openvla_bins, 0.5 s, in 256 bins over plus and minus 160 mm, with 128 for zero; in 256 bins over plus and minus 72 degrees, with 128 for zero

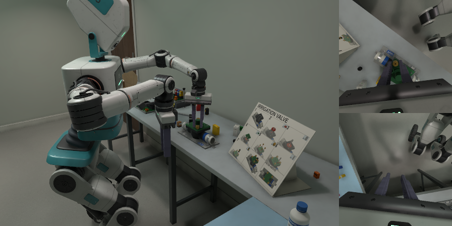R -14 141 929, 2 93 36, -22 -35 91, 39. L 145 60 1256, 2 93 36, -97 -7 22, 26. Base. Camera 616, -2 -93 -36

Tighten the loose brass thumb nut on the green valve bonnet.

128 128 128 128 128 128 78 128 128 128 128 127 128 21 128 128 128
